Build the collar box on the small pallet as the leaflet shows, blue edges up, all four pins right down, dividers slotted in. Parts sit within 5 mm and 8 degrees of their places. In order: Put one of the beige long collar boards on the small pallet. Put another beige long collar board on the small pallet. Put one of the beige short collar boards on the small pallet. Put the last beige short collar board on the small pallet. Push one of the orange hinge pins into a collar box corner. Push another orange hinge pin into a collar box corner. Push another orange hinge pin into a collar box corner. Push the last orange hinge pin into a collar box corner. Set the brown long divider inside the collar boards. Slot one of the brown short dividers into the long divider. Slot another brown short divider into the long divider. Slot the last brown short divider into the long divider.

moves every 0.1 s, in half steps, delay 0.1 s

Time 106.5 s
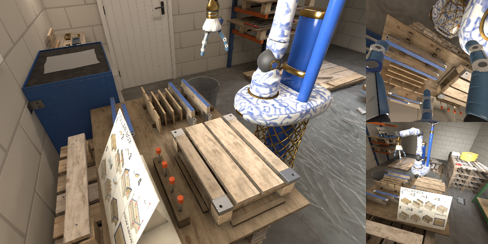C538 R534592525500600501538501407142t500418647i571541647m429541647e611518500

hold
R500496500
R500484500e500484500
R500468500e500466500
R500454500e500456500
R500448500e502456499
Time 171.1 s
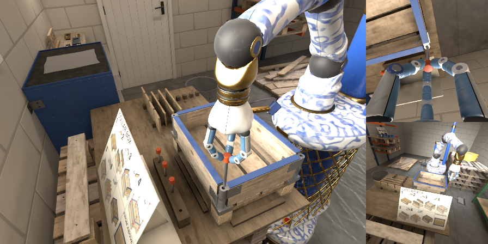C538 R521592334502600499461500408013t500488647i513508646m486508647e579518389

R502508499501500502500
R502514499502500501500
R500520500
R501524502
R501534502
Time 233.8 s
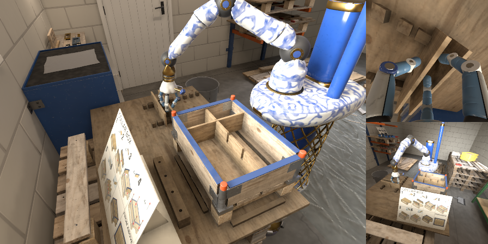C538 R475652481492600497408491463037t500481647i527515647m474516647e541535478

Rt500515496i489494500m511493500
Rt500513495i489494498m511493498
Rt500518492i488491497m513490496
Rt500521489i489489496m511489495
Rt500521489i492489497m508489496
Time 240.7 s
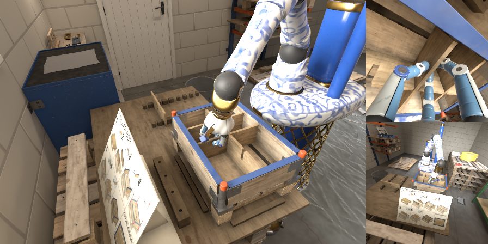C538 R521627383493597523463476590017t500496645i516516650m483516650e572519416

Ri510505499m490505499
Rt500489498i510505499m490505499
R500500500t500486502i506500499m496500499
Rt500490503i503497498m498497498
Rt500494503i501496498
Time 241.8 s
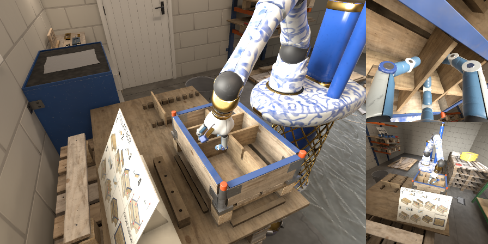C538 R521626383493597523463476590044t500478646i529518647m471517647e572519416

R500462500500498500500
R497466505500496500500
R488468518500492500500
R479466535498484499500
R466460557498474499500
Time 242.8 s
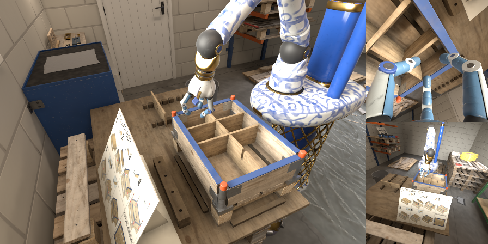C538 R505608410487598514427481565044t500478646i529517647m470517647e574506438

R436508605497450497500
R435518603497450497500
R437528603498450499500
R437536603498452499500
R439542602497452497500
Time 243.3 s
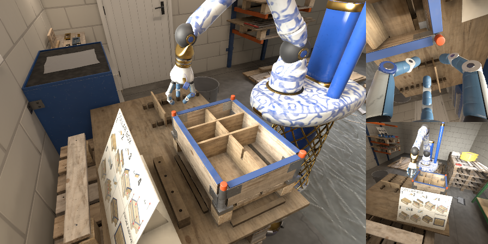C538 R488613437486599505405485527044t500478646i529517647m470517647e564509452

R439550600499452496500e440542569
R441558595499454496500
R443562593499456498500
R444566588499456498500
R448570583499458498500
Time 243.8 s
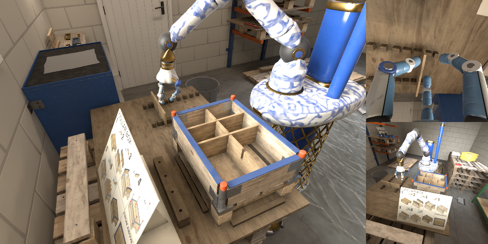C538 R473628462490599499402490486044t500478646i529517647m470517647e548523470

R454566573499464498500
R463558560502472499500
R474544540502480499500
R484530525501486502500
R493514512
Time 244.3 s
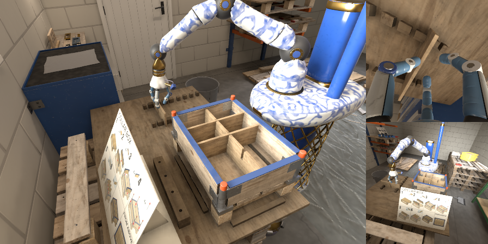C538 R464642476492600496408492463044t500478646i529517647m470517647e539538480

hold
hold
hold
hold
R503508503
R505520505500502500500
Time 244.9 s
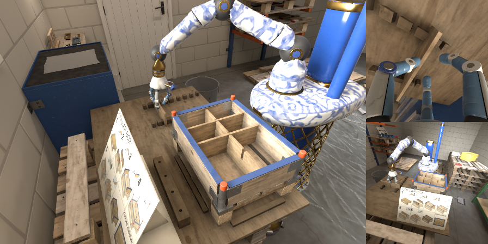C538 R464643477491600496408491462044t500478646i529517647m470517647e539538480

R504530505
R502534501
R500530500
R500522500
R500512500
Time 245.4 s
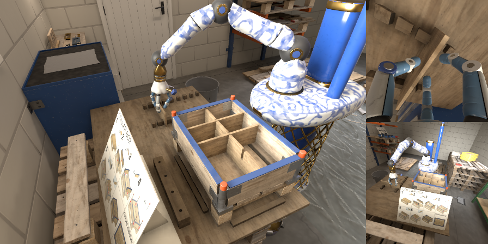C538 R465650477492600497408491463044t500478646i529517647m470517647e537542481

hold
hold
hold
Rt500516498i491494501m510494501
hold
Rt500517497i490494501m510494501
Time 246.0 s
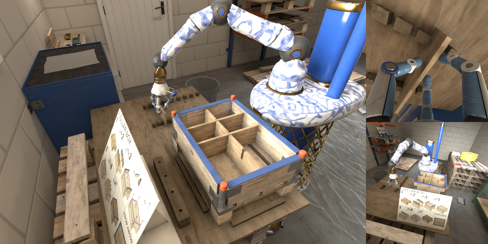C538 R465651477492600497408491463034t500485646i526515648m474515648e537543481

Rt500511497i489494499m510494499
Rt500516494i487492498m513492497
Rt500520491i487490496m513490496
Rt500521489i491490496m509490496
Ri494489497m505490497
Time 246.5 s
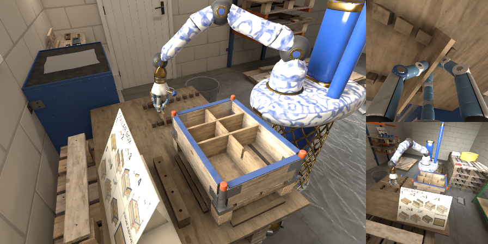C538 R465651477492600497408491463016t500496646i516514649m484515649e537543481

Ri496488497m504489497
Ri497488497m503489497
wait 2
R499482498
R500462500
R501434498
R503412497
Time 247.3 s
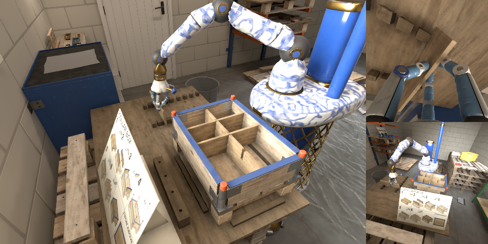C538 R465644477491600496408491463017t500496646i517515650m483515650e539538481

R507394488500504500500
R514386475500510500500
R524386458500516500500
R533392445500522500500
R539404433499526498500
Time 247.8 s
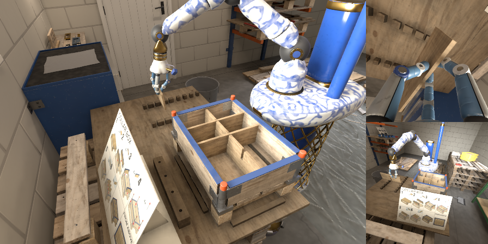C538 R469618471490599497405490471017t500496646i517515650m483516650e548524476

R545412423501530498500e551444459
R549422414502534499500
R553432408500536500500
R556444401500538500500
R559452398502540499500
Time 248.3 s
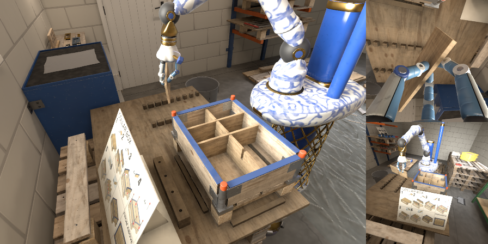C538 R483596447488599501401488504017t500497646i517515650m483516650e565507462

R560462396502540499500
R560468396500540500500
R558476397500540500500
R560484396502540499500
R560492396502540499500
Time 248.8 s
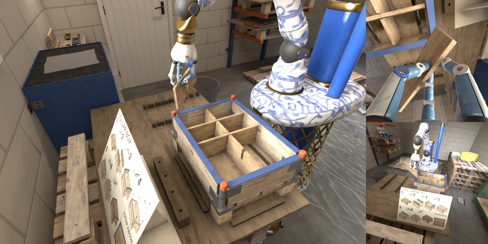C538 R498589419489599506409487539017t500497646i517515650m483516650e575503450

R560498394502542499500
R560504396502542499500
R560508396502540499500
R558514397500540500500
R558518397500542500500
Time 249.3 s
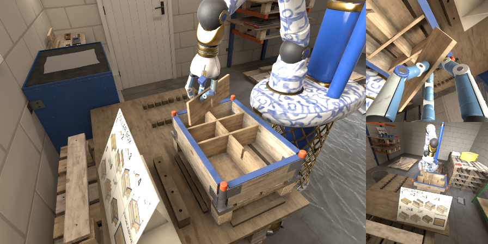C538 R514590391491599511430486570017t500497646i517515650m483516650e576505437

R558524397502542499500e490528443
R557528399502540499500
R550528411502534499500
R544526428500528500500
R531520448500520500500
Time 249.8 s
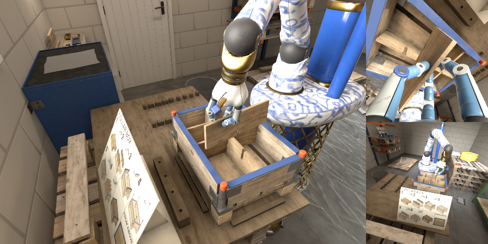C538 R527596368495599515455484588017t500497646i517515650m483516650e575512424

R520514467500514500500
R510508485
hold
R500498500
hold
R500500500
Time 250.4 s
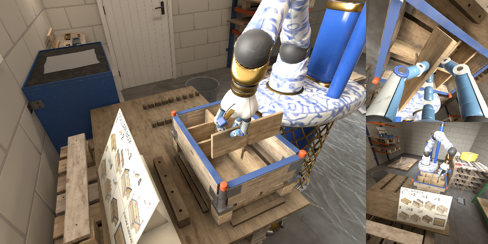C538 R530599362496599516462484591017t500497646i517515650m483516650e575515418

R500502500502500499500
R499504498504502501500
R499508498505502505500
R499510498507502504500
R499506498507500504500
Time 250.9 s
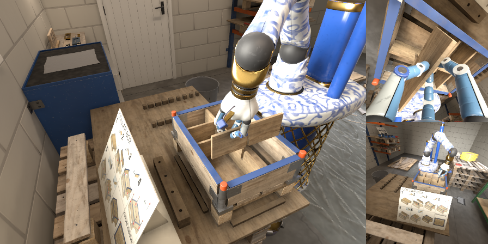C538 R530601362494598518464481591017t500497646i517515650m483516650e575517416

R499506498505500503500
R502512499502500501500
R500520500
R500524500
R500526500
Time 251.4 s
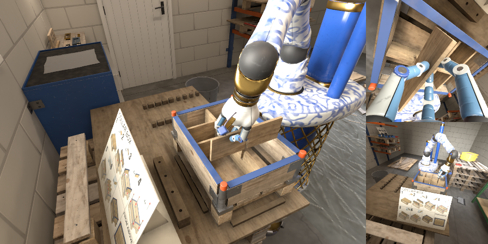C538 R530604362493597522464477591017t500497646i517515650m483516650e575518414

R500530500
R501536502
R501540502
R498542501
R498544501
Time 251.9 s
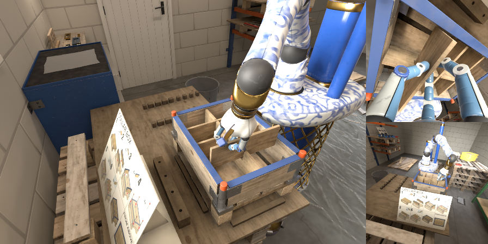C538 R530614362493597522464477591017t500497646i517515650m483516650e573522412

R501546502
R502542501
R500536500
R500526500
R500518500
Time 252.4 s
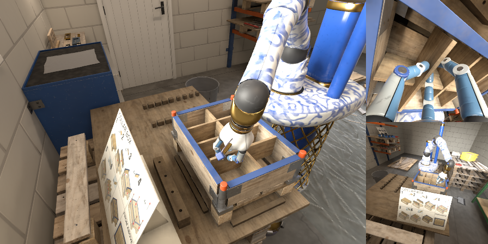C538 R530624362493597522464477591017t500497646i517515650m483516650e572525409

R502510499
hold
hold
Rt500502497i509505500m490506500
Rt500489499i511506500m489506500
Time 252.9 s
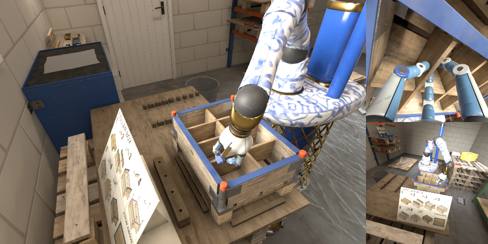C538 R530627362493597522464477591017t500497645i517516650m483516650e572526408

Rt500489498i511505499m489505499
Rt500489498i512505499m489505499
Rt500487502i505500499m496499499
Rt500490503i502497499m499497499
Ri499495499m501495499
